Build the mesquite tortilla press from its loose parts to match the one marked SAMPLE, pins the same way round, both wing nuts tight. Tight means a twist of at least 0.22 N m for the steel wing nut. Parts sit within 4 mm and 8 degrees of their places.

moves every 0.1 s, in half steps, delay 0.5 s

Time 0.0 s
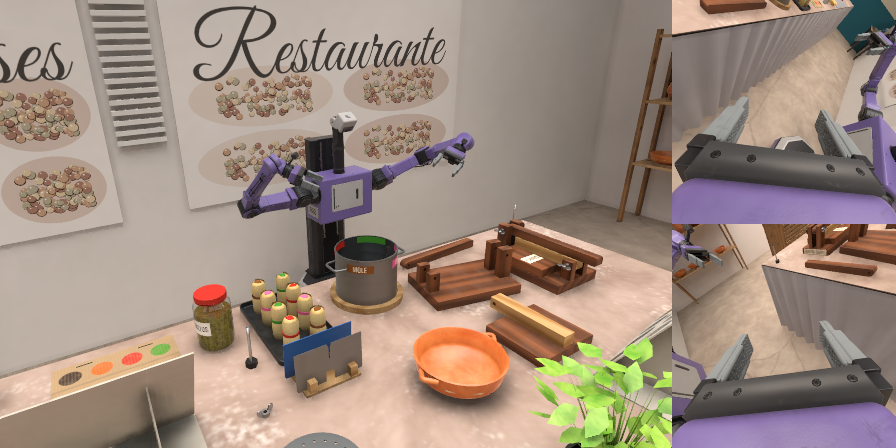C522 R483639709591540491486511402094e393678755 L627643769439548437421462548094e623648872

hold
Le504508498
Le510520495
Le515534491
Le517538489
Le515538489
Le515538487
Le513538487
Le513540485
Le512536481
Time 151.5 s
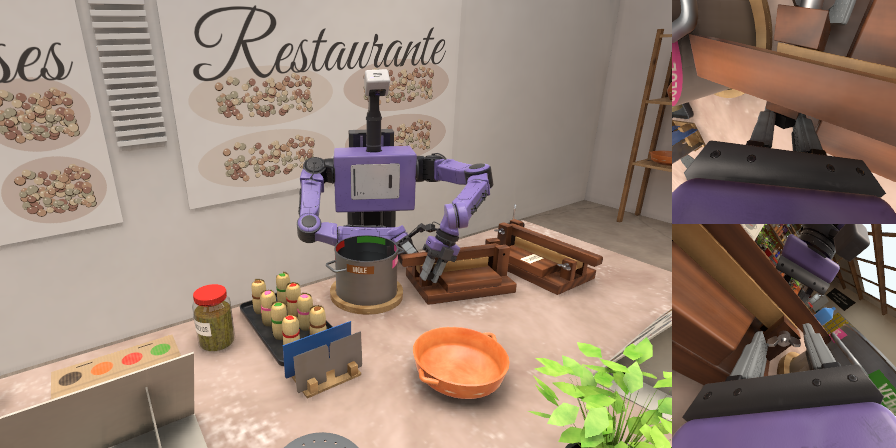C522 R567670582519499402457410493052e473662642 L570674557464593491591537518027e628615636

R500500500499500510460
R498502500500500502460
R498502500500500500460
R500500500500500500480
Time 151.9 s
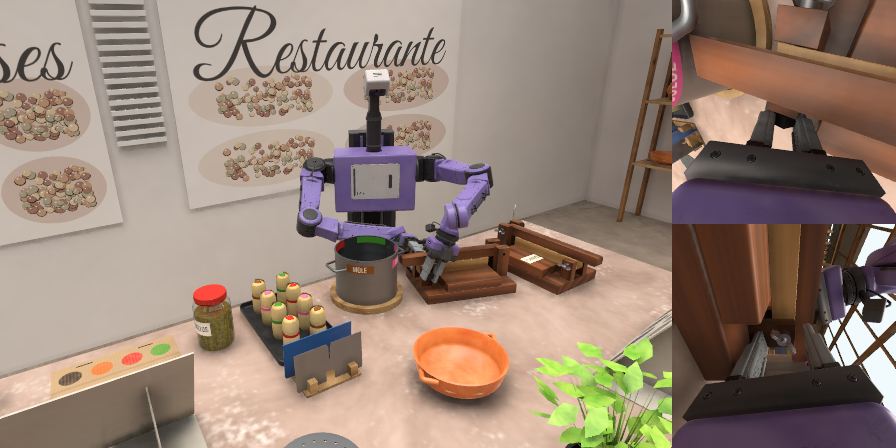C522 R567670582519499402527404506052e474653637 L570674557464593491591537518027e628615636

R500500500502500494500
R500500500509500457500
R500500500515500414500e495538518
R500500500522500380500
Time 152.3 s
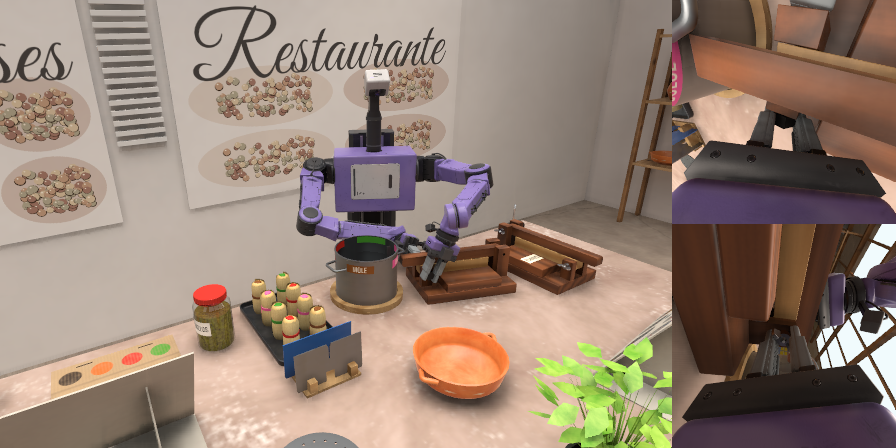C522 R566670582519499402531405507017e474652637 L570674557464593491591537519027e628615636

R500500500527500361500e495558533
R500500500528500355500
R500500500528500353500
R500500500526500353500e497550534
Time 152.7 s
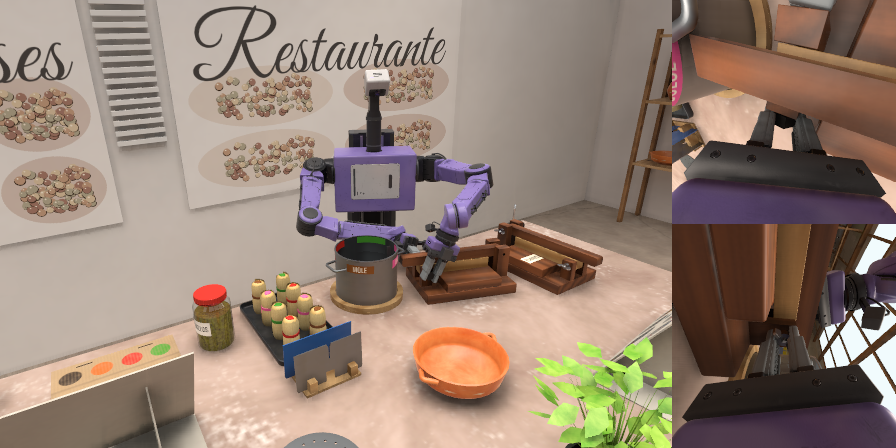C522 R567670582519500402516401503017e474654638 L570674557464593491591537519027e628615636

R500500500526500351500
R500500500526498351500e501548536
R500498500528500351500
R500498500528500351500e503542536
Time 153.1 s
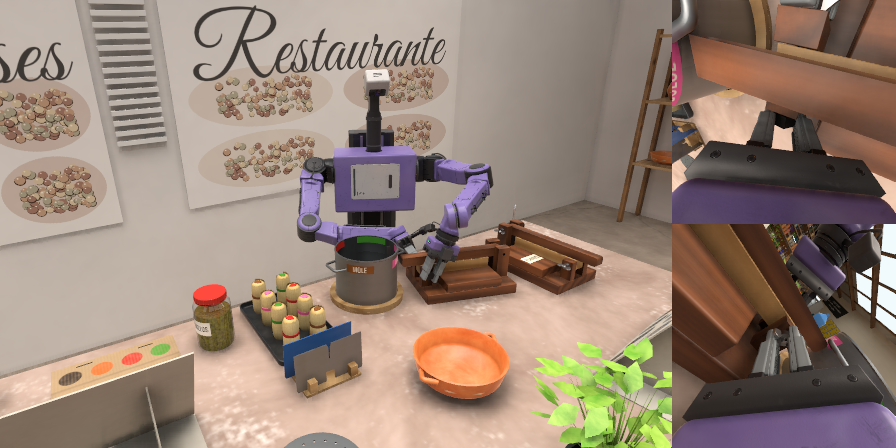C522 R567670582518500402446416490017e473662642 L570674557464593491591537519027e628615636

R498498500528500351500
R498500500528500351500e507538538
R500500500528500351500
R500500500528500351500
